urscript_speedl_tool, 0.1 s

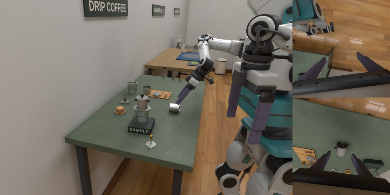R 207 475 1085, -48 87 13, -26 0 -97, 85. L 275 286 480, 0 100 0, 1 0 -100, 128. Base. Camera 564, 1 40 92, 100 -2 0

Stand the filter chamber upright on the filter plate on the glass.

speedl(in_tool([0.001, -0.002, 0.027, 0.00, 0.00, 0.00]), a=5) # right
rq_move(86) # right
speedl(in_tool([0.000, 0.000, 0.000, 0.00, 0.00, 0.00]), a=5) # left
rq_move(0) # left
set_base([0.000, 0.000, 0.00])
